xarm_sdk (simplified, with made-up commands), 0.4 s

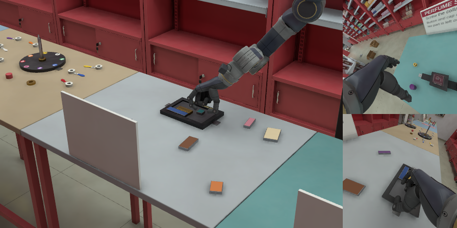R 442 -444 857, 38 -1 -93, -6 -100 -1, 23, tips 17 20 106, 17 73 107, 7 43 71, -10 41 61, -22 40 56. L 539 329 1088, 3 0 -100, -81 -58 -2, 96, tips 15 12 123, 21 -106 124, 4 -106 125, -13 -107 122, -28 -104 102. Base. Camera 1800 213 1695, -76 -43 -49, -49 87 -2
right.set_servo_cartesian([442.3, -443.7, 856.6, -179.5, -22.0, -3.5])
right.set_gripper_position(205)
right.move_thumb(16.6, 20.0, 106.5)
right.move_index(16.5, 73.5, 107.4)
right.move_middle(6.5, 42.8, 70.8)
right.move_ring(-10.0, 40.9, 61.4)
right.move_little(-21.9, 39.8, 55.7)
left.set_servo_cartesian([539.1, 329.2, 1088.3, -178.7, -1.2, -54.3])
left.set_gripper_position(850)
left.move_thumb(15.0, 12.0, 123.1)
left.move_index(21.1, -105.6, 124.2)
left.move_middle(4.0, -106.2, 125.3)
left.move_ring(-12.6, -106.9, 121.5)
left.move_little(-28.2, -104.4, 102.2)
base.move(0.0, 0.0, 0.0)

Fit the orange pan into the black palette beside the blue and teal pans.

right.set_servo_cartesian([533.6, -385.8, 855.7, -179.8, -23.7, 2.8])
right.set_gripper_position(209)
right.move_thumb(16.6, 19.8, 106.3)
right.move_index(16.5, 73.7, 107.3)
right.move_middle(6.5, 44.0, 73.6)
right.move_ring(-10.0, 41.1, 65.3)
right.move_little(-21.9, 40.0, 58.0)
left.set_servo_cartesian([539.3, 329.3, 1088.4, -178.8, -1.2, -54.3])
